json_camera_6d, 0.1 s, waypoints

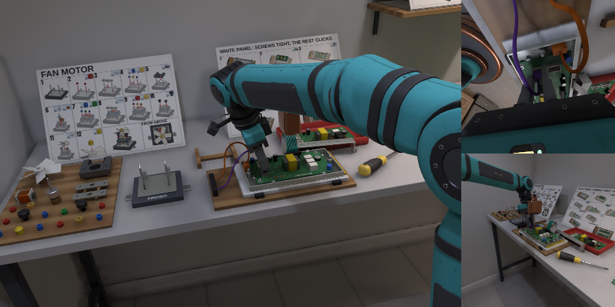R 82 23 935, 35 79 51, -17 -48 86, 17. Camera 566, -8 -86 -50
{"arm": {"position": [0.082, 0.023, 0.935], "rotation": [-0.922, 0.385, 0.032, -0.172, -0.484, 0.858], "gripper": 0.017}}

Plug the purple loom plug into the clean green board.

{"arm": {"position": [0.083, 0.029, 0.938], "rotation": [-0.926, 0.376, 0.024, -0.173, -0.479, 0.861], "gripper": 0.000}}
